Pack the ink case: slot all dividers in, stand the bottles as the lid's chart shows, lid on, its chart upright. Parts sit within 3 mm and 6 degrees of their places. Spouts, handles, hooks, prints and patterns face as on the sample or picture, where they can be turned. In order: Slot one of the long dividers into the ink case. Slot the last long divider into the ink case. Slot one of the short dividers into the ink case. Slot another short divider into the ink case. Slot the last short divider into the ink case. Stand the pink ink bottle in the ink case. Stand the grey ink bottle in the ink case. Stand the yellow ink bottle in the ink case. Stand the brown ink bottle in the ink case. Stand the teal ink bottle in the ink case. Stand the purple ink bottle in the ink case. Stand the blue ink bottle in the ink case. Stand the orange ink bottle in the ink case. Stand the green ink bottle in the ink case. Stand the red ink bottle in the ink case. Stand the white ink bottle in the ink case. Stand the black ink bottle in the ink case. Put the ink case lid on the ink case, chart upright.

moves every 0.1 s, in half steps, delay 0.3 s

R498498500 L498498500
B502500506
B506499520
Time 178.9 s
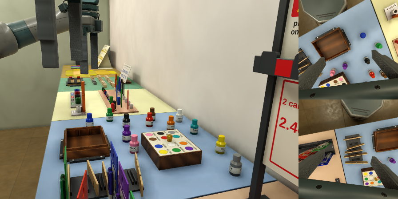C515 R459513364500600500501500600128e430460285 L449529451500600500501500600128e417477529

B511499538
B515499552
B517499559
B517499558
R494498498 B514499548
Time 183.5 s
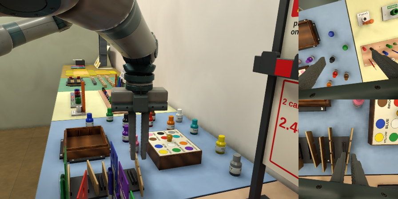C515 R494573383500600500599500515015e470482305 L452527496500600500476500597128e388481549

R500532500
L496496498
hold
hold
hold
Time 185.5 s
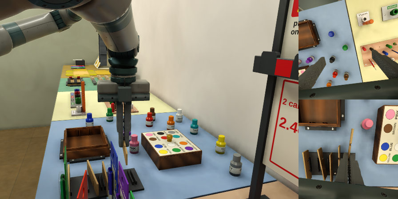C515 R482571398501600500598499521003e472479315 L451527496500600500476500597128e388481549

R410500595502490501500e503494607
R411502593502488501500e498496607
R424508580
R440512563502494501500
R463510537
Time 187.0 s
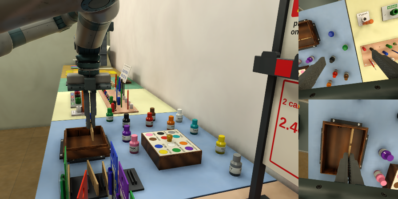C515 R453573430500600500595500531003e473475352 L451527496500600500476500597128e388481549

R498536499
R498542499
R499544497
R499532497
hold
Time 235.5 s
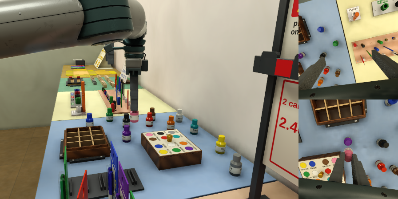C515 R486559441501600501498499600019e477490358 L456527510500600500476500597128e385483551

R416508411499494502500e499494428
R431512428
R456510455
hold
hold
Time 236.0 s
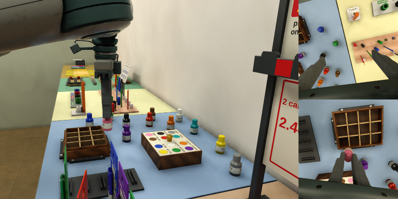C515 R467560421501600501494500600019e478487338 L456527510500600500476500597128e385483551

hold
hold
R498522499
R498546499500498500500
R498566499
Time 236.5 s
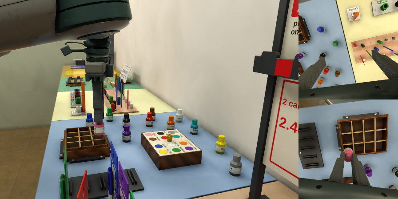C515 R463561417500600500493500600019e478487333 L456527510500600500476500597128e385483551

R499566497
R499556497
R498542499
R496526498
hold
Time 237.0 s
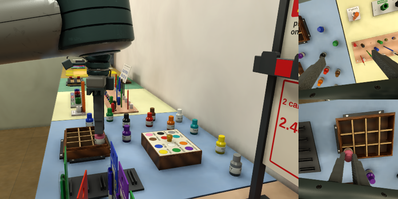C515 R463572417500600500493500600019e479493334 L456527510500600500476500597128e385483551

hold
hold
R499500497500500500510
R499500497500500500507
hold
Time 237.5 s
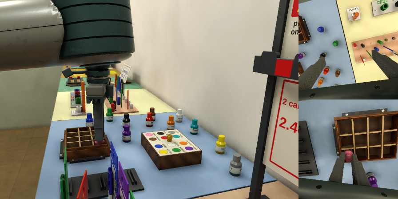C515 R463576417500600500492500600019e479497335 L456527510500600500476500597128e385483551

hold
R501484498
R505458496
R530444491501502498500e494466481
R567450481502508496500e492470471
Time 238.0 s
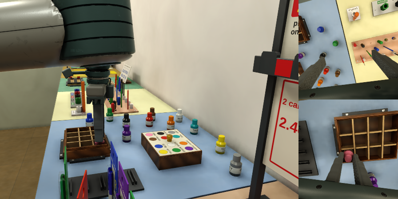C515 R463577417500600500492500600026e480497335 L456527510500600500476500597128e385483551

R602466472501512494500
R621484466500516491500
R631492465499518488500
R631498465499518488500
R631498465499518488500
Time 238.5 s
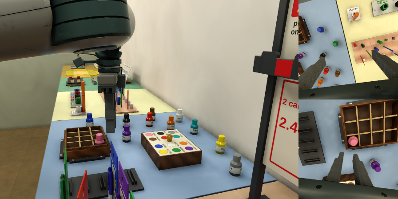C515 R475568414502600500497500600026e478492330 L456527510500600500476500597128e385484551

R630498466499520488500
R630498466500520487500e502506501
R630498466498520486500e502502510
R630498466498518486500
R630498466498518487500
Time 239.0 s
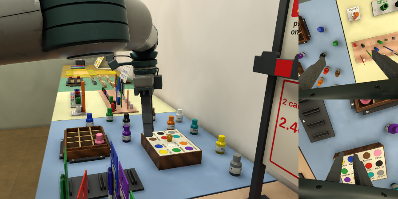C515 R504567407510600499511500599026e478494325 L456527510500600500476500597128e385484551

R630498466498518487500
R630500466498520487500
R630500466496520487500
R630500466496518487500
R620504470498516487500
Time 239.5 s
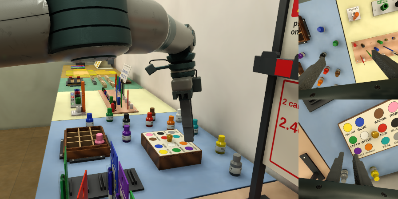C515 R532567400517598495525500597026e479495328 L456527510500600500476500597128e385484551

R602510474498510490500
R571512481499506493500
R540506489
hold
hold
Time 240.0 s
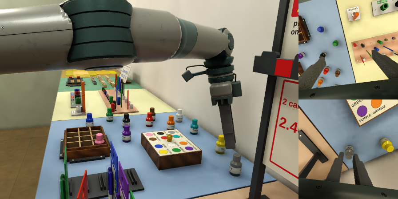C515 R558569394523597491536500593026e480499340 L456527510500600500476500597128e385484551

hold
hold
R498520499500500500503
R496540500
R496550500
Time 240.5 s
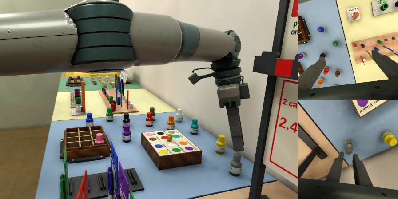C515 R562569393524597491537500593026e480501344 L456527510500600500476500597128e385484551

R496540498
R497524496
hold
hold
hold
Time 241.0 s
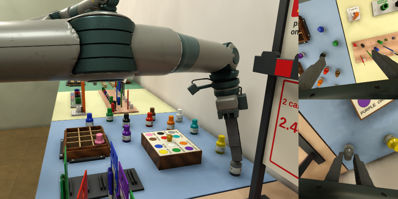C515 R561577393524597490537500593029e480504344 L456527510500600500476500597128e385484551

R498498499
hold
R498498499500500500471
hold
hold
hold
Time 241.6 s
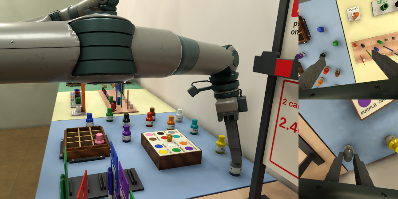C515 R562578393524597490537500593028e480505344 L456527510500600500476500597128e385484551

R492484498
R487456500
R462432503500496500500
R428422508500492500500
R392432512500486500500
R373446515502484501500e490450425
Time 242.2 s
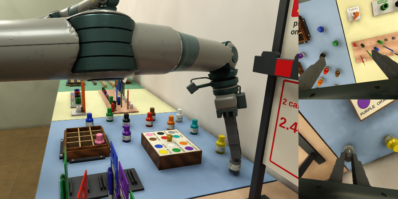C515 R561574393524597490537500593018e480504343 L456527510500600500476500597128e385484551

R363462516501480503500e488458433
R357472518501480503500e488462446
R357482520501480503500e489474456
R355486519501480503500
R355490519499480502500
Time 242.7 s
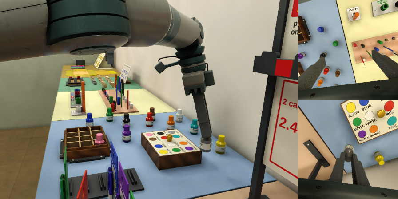C515 R537562397526596493526500597018e478492328 L456527510500600500476500597128e385483551

R355492519499480502500
R357494520498480504500
R357496520500480504500
R356498522501480503500e498484512
R354500521501478503500e498482521
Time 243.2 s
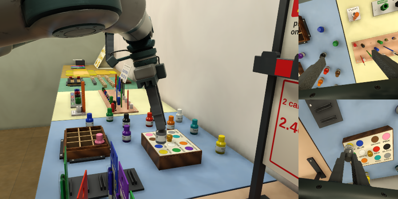C515 R507559401527596497512500599018e476487320 L456527510500600500476500597128e385483551

R354500521499478502500e500478530
R355500519499478502500
R354502521499480502500
R356504522501480503500
R365506520501484503500
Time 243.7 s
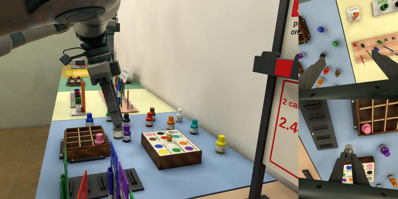C515 R476559406527596501496500600018e475482322 L456527510500600500476500597128e385484551

R383510516501488503500e498486573
R416512510
R453508505499496502500
R479504501
hold
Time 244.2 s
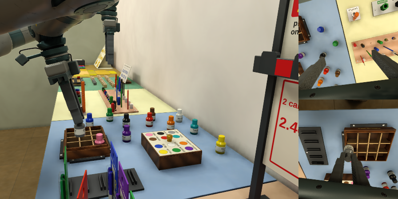C515 R449560410526596504484500599018e475478336 L456527510500600500476500597128e385483551

hold
hold
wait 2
R499522497
R499544497
R499562497
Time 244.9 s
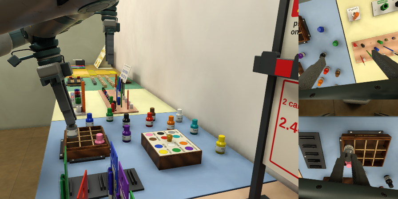C515 R445561411526597504483500598018e475478341 L456527510500600500476500597128e385483551

R498564499
R498556499
R496544498
R497524496
R499510497
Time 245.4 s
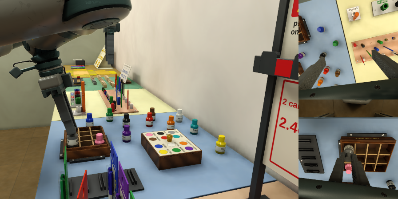C515 R445570411525597504483500598018e477485343 L456527510500600500476500597128e385483551

hold
hold
R499500497500502500510
R499500497500500500507
hold
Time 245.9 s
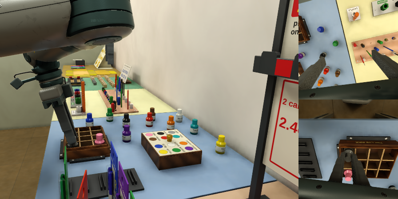C515 R445576411526597504483500598018e478489344 L456527510500600500476500597128e385483551

hold
R503486499
R512464499
R541452503501502498500e493466465
R579458508e495474450
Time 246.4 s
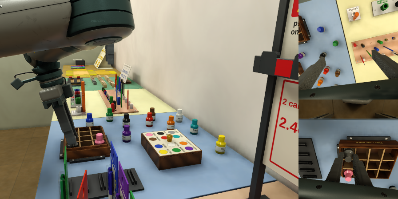C515 R445576411525597504483500598025e478490344 L456527510500600500476500597128e385483551

R612472511502500496500
R631482512501500494500
R637488515502500492500
R637492515502502492500
R637494515502502492500e501512480
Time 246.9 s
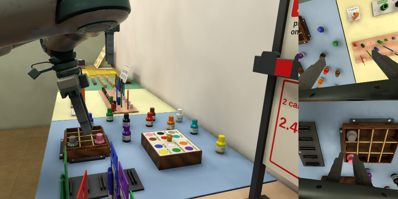C515 R459569413526596504483500599025e477485337 L456527510500600500476500597128e385483551

R638494513502500492500
R638496513502500492500
R638496513502500492500
R637498515502502492500
R637498515503502490500
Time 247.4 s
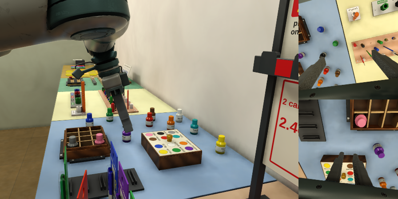C515 R489567416531595505484500599025e477487330 L456527510500600500476500597128e385484551

R637498515503500490500
R637498515501500489500
R636498517500500491500
R636498517502502492500e504520556
R636498517502500492500
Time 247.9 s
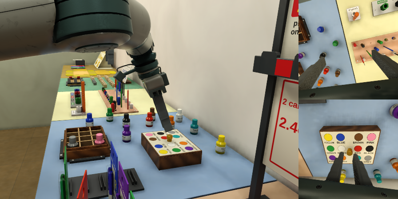C515 R519567420535593506485500599025e478492332 L456527510500600500476500597128e385483551

R637500515503500490500
R623504515
R605510514502500492500
R574510509
R540506505
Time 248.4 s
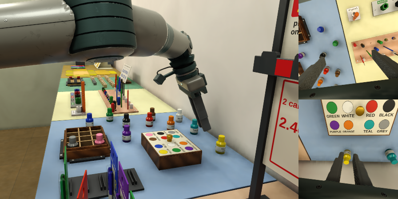C515 R548567423539592506485500599025e479496344 L456527510500600500476500597128e385483551

hold
hold
hold
R498498499
R498502499500502500503
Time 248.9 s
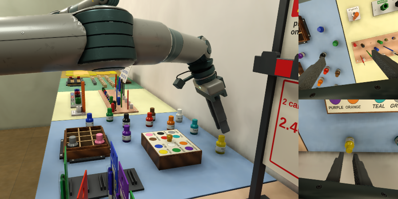C515 R561569425542591506485500599025e479501354 L456527510500600500476500597128e385483551

R498520499
R496538498
R496546498
R496540498
R496526498
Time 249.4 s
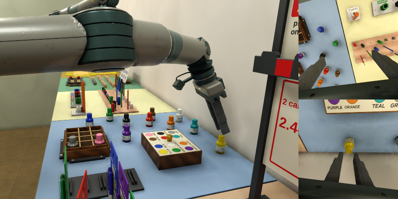C515 R561571425542591506486500599028e479502354 L456527510500600500476500597128e385483551

hold
hold
hold
hold
R499498497
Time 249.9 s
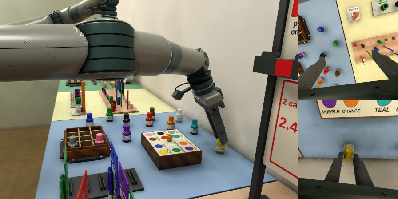C515 R561578425542591506486500599028e479506355 L456527510500600500476500597128e385483551

R499498497500500500472
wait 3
R495484497
R490458497
R470434502501492498500
R439422509500482500500
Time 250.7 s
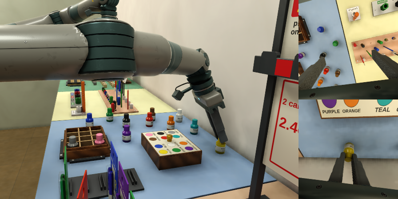C515 R561578425542591506486500599019e479506355 L456527510500600500476500597128e385483551

R407430514500472500500
R386444519500464500500
R373460522501458503500
R369470522501456503500
R366478523501454503500
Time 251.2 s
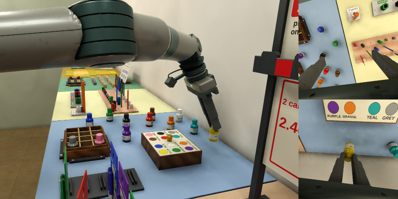C515 R553566426542590509478501597019e479498348 L456527510500600500476500597128e385483551

R366484523499454502500
R365488524499454502500
R365490524499456502500
R365494524501456503500e497490480
R365496524501454503500
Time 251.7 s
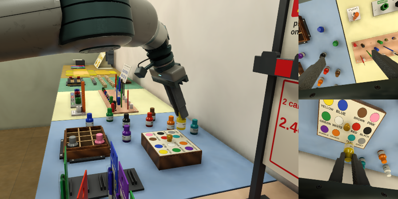C515 R525560431537590522448501586019e479492334 L456527510500600500476500597128e385483551

R365498524501454503500
R365500525499454502500
R366500523499456502500
R366500523500456500500
R366500523500456500500e501498519
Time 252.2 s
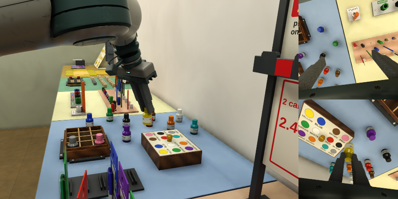C515 R497559437528590533423500564019e478489330 L456527510500600500476500597128e385483551

R366500523502456501500e499496531
R376504521499462502500
R394508517499474502500
R425510510499486502500
R460508504
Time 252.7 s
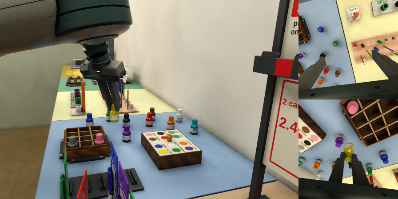C515 R469559443516590540407501536019e478488334 L456527510500600500476500597128e385484551

hold
hold
hold
R498498499
R498502499
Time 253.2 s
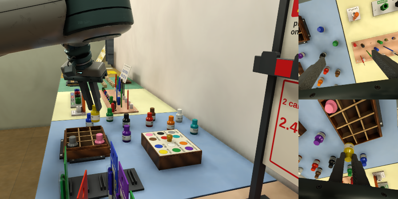C515 R454561445511591541403500525019e478488340 L456527510500600500476500597128e385483551

R498522499
R498546499
R498562499
R498562499
R498554499
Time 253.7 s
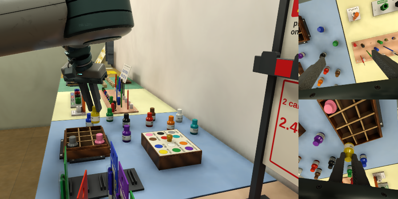C515 R454563445510591540403500525019e478489340 L456527510500600500476500597128e385483551

R498542499
R498526499
hold
R499502497
hold
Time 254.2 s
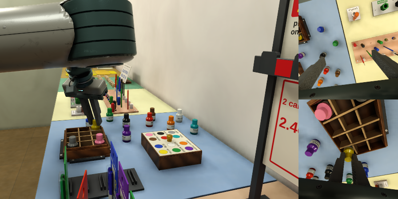C515 R454575446510591541403500525019e480498342 L456527510500600500476500597128e385483551

hold
R499500497500500500510
R499500497500500500507
hold
hold
hold
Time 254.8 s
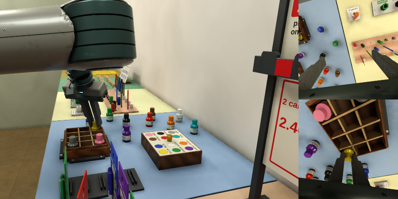C515 R454576446510591541403500525019e480500342 L456527510500600500476500597128e385483551

hold
R499472493 L523506491500500500460
R502444488 L550516486500502500460
R512416468497504501500e490434463 L584528476500504500460
R523404447493510501500 L605536471500504500460
R534410423489516503500 L616540468501504498460e597506444
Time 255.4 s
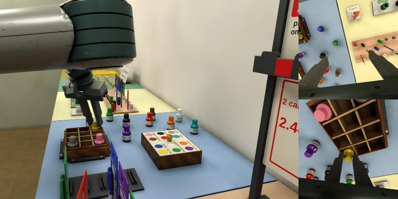C515 R454574445510591541403500525026e480499341 L458528509500600500476500597096e386483550

R539424403486520506500 L619546467501506498479
R546446391483522507500 L616552468
R549462384483522507500 L611564470501506498500
R551476380483524507500e478480412 L602576472501506498500
R552484378482524509500e477486411 L592590476501506498500
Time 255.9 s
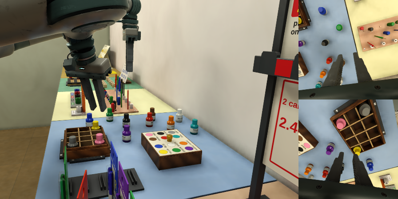C515 R460556432512593534406500534026e477485330 L481536504499600499480501598029e404485541

R553488377482524509500e476494417 L575604481502506496500
R553492377482524509500e475500419 L556612484
R552492378482524509500e475504424 L534606491501504498500
R552492378484524510500e473506427 L518590496
R552492378483524511500e473508430 L505556498501502498500
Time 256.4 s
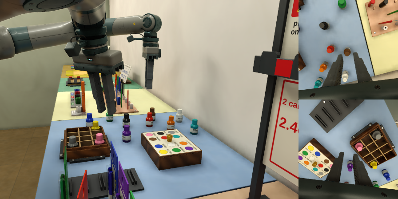C515 R472552406511597520413500550026e472480310 L501555499499600500484500599029e421493529

R552494378485524512500e472508433 L501526498
R552494378485524512500
R551494380486524510500
R546492395489518508500
R538494414491512504500
